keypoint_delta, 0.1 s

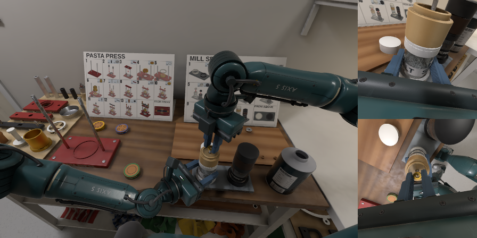R 88 330 283, 0 100 0, 64 0 -77, 17. L 90 439 284, 80 18 57, 58 0 -82, 51. Base. Camera 494, 0 64 77, 100 0 0

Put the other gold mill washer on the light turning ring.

R500508500511500487489500513 L500500500494500508505500492 B500500500
